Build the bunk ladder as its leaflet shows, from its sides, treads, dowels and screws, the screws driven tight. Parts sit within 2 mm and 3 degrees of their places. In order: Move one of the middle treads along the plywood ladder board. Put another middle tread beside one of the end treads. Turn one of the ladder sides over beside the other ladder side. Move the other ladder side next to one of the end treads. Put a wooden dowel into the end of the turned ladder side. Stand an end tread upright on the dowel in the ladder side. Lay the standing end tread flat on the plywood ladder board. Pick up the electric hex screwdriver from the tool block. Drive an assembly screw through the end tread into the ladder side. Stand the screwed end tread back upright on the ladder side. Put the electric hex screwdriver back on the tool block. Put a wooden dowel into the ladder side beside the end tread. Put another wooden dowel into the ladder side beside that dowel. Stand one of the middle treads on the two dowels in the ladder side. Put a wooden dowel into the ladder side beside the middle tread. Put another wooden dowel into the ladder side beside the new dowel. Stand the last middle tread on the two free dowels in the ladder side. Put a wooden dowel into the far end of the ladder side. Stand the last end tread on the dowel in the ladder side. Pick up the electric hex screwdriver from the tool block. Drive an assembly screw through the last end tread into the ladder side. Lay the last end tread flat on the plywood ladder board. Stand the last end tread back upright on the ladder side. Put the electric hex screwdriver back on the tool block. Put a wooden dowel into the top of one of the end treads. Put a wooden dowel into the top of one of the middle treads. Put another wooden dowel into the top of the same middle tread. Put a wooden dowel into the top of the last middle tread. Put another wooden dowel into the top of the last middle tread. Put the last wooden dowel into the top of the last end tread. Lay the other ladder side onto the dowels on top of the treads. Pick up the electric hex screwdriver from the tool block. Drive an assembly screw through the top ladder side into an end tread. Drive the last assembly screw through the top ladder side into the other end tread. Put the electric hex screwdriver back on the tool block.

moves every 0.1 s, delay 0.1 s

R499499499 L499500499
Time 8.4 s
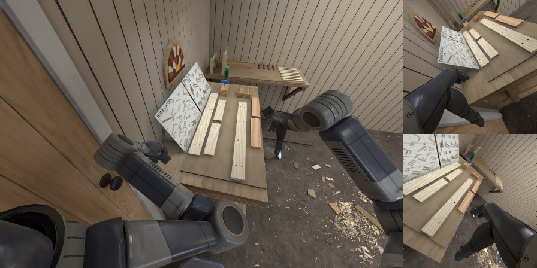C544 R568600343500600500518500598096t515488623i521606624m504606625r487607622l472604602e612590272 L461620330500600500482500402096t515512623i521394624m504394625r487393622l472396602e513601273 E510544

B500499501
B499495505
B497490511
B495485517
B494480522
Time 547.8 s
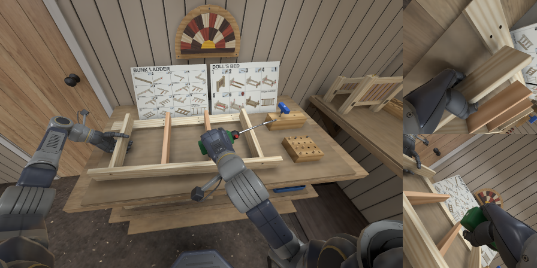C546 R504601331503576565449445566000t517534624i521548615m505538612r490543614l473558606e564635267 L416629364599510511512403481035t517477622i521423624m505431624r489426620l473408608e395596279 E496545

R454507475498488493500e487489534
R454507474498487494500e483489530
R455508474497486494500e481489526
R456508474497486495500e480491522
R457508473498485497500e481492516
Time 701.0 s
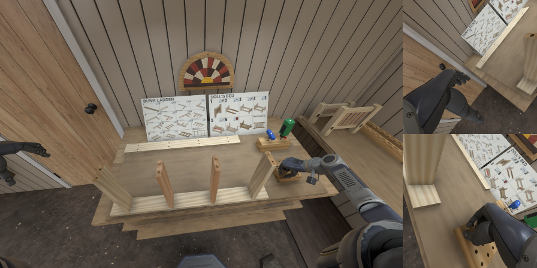C546 R610677348500600500433500575000t515536625i516559625m507543574r490540566l479539559e615604258 L358609315500600500477500403094t515508624i521398626m504399625r488398621l472400605e382599236 E496545

Rt500502500i500498500
Rt500505498i500496498m500500499r500500499
Rt501508497i501493497m500500497r500500497l500500497
Rl501500497
Rt501508498i501492498m500500497r500500497
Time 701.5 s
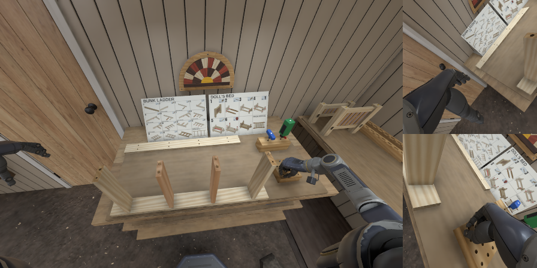C546 R610677348500600500433500575000t515538624i516557625m507543573r490540564l479539558e615604258 L358609315500600500477500403094t515508624i521398626m504399625r488398621l472400605e382599236 E496545

R500500499m500500497r500500497l501501498
Rm500500497r500500497l500500498
Rm500500497r500500497l500500498
R500499499m500500497r500500497l500500498
R500495499
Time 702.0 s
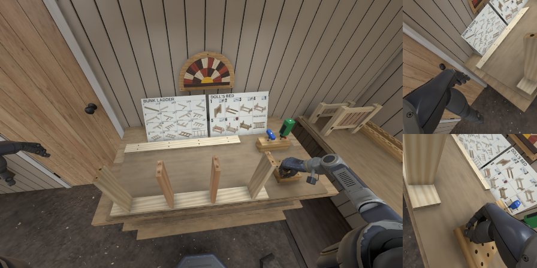C546 R610678348500600500433500575000t515538625i516557626m507543568r490540560l479539554e615604258 L358609315500600500477500403094t515508624i521398626m504399625r488398621l472400605e382599236 E496545

R501491499t501508497m500500497r500501498l500501499e504493499
R501485499
R500480499
R499476499m500501499r499501499l500501499
R498474499
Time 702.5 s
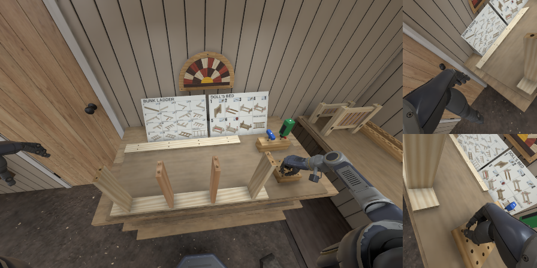C546 R609670348500600500433500575000t515538624i516557626m507544565r491541558l479540553e618600257 L358609315500600500477500403094t515508624i521398626m504399625r488398621l472400605e382599236 E496545

R491471501497499501500e507484501
R482469502495498502500e508480509
R471468505493497502500e506478515
R463469507492497501500e504478522
R457470510492498500500e501479526
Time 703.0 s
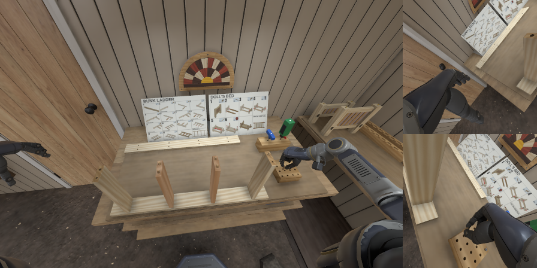C546 R600654349499600492431505572000t515538624i516557626m507545565r490542557l478541552e621590262 L358609315500600500477500403094t515508624i521398626m504399625r488398621l472400605e382599236 E496545

R454473511493499499500e498480529
R453475511494499498500e496479529
R453477509495500498500
R452478508497500498500
R451478506498501497500e489483529
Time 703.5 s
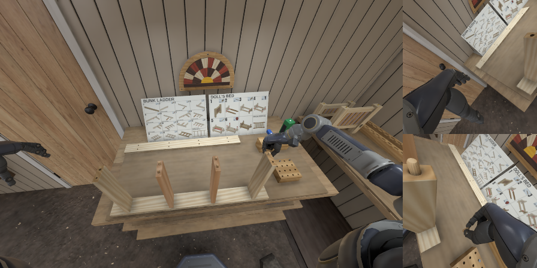C546 R575640355502598480430515570000t515538624i516557626m507545565r490542557l478541552e619579277 L358609315500600500477500403094t515508624i521398626m504399625r488398621l472400605e382599236 E496545

R451478504499501497500e488481528
R450479503499501498500e486480528
R450479501500501498500e485482526
R450479499501502498500e483484525
R451480497e481482525
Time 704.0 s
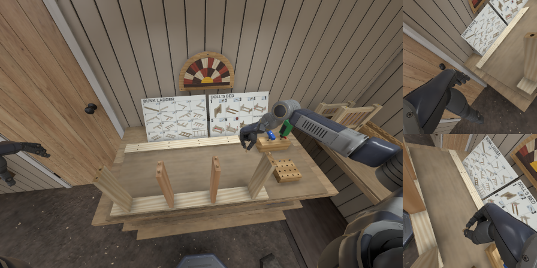C546 R548629357507597479432520571000t515538624i516557626m507545565r490542557l478541552e611569291 L358609315500600500477500403094t515508624i521398626m504399625r488398621l472400605e382599236 E496545

R451480495501502499500
R451481493502502499500
R450480492502502499500
R450482491502502499500e471482523
R450482489502502500500
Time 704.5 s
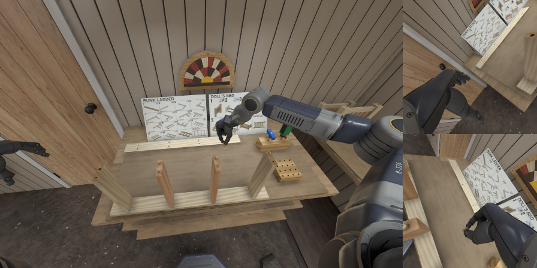C546 R520618354509598481435520574000t515538624i516557626m507545565r490542557l478541552e598559304 L358608315500600500477500403094t515508624i521398626m504399625r488398621l472400605e382599236 E496545

R451483488503502500500
R451483487503502500500e464486519
R451483485503502501500e462485517
R451485484503502501500e460487515
R451486484503502501500e458489513
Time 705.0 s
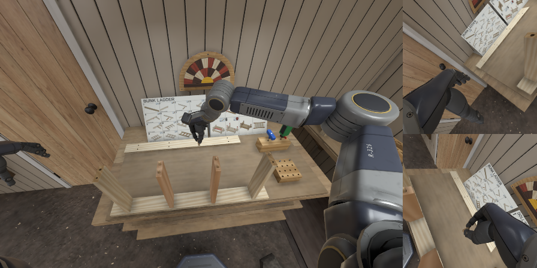C546 R493610347508599486438516577000t515538624i516557626m507545565r490542557l478541552e579551314 L358609315500600500477500403094t515508624i521398626m504399625r488398621l472400605e382599236 E496545

R451487483503502501500e458489510
R452488482503502501500e455492508
R452488481503502502500e455492505
R452489480503502502500e453493502
R452491479503503502500e452495499
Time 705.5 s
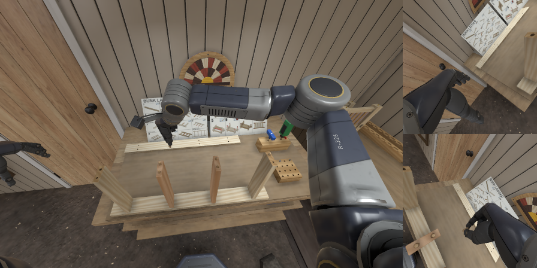C546 R465603339506599491441511580000t515538624i516557626m507545565r490542557l478541552e555546317 L358609315500600500477500403094t515508624i521398626m504399625r488398621l472400605e382599236 E496545

R452492479503503502500e451496496
R452492478503502502500e450498493
R452494477503502502500e449499489
R452496477503502502500e449500485
R452497477503503502500
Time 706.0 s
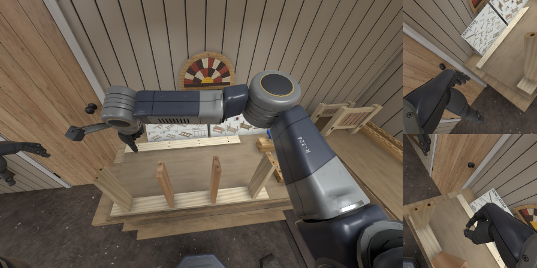C546 R438600327503600495445506583000t515538624i516557626m507545565r490542557l478541552e529544312 L358609315500600500477500403094t515508624i521398626m504399625r488398621l472400605e383599236 E496545

R454498476503503502500
R461501479503502502500
R470504484503501502500
R483505490
R494505495
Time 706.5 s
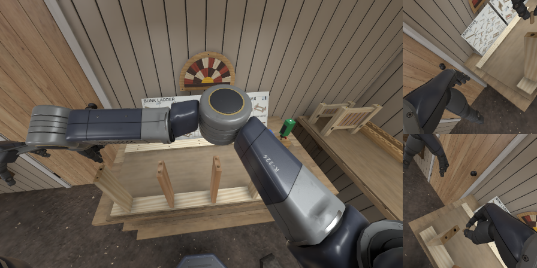C546 R417601318500600500447500585000t515538624i516557626m507545565r490542557l478541552e510548303 L359609315500600500477500403094t515508624i521398626m504399625r488398621l472400605e383599236 E496545

R500502499500501501500
hold
hold
hold
hold
